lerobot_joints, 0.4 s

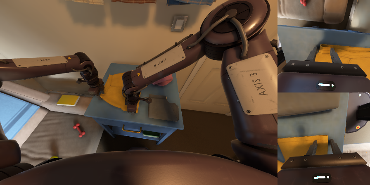R joints 116 -2 -129 103 -46 17 111, 401 27 15, 0 0 -100, -99 15 0, 45. L joints 106 42 -125 91 -66 11 39, 518 262 17, 0 0 -100, 99 -15 0, 45. Torso joints 660. Base. Camera 130 1 563, 60 -1 -80, -2 -100 0
{"right_j1.pos": 116.2, "right_j2.pos": -2.4, "right_j3.pos": -129.3, "right_j4.pos": 103.0, "right_j5.pos": -45.5, "right_j6.pos": 17.2, "right_j7.pos": 111.4, "right_grip.pos": 41, "left_j1.pos": 105.9, "left_j2.pos": 42.4, "left_j3.pos": -124.9, "left_j4.pos": 91.3, "left_j5.pos": -65.6, "left_j6.pos": 11.1, "left_j7.pos": 39.2, "left_grip.pos": 41, "t1.pos": 659.9, "forward.pos": 0.0, "left.pos": 0.0, "turn_left.pos": 0.0}

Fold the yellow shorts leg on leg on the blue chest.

{"right_j1.pos": 115.9, "right_j2.pos": -2.6, "right_j3.pos": -129.5, "right_j4.pos": 102.8, "right_j5.pos": -45.5, "right_j6.pos": 17.0, "right_j7.pos": 111.4, "right_grip.pos": 41, "left_j1.pos": 105.4, "left_j2.pos": 42.3, "left_j3.pos": -125.0, "left_j4.pos": 90.9, "left_j5.pos": -65.1, "left_j6.pos": 10.9, "left_j7.pos": 38.8, "left_grip.pos": 41, "t1.pos": 659.7, "forward.pos": 0.0, "left.pos": 0.0, "turn_left.pos": 0.0}
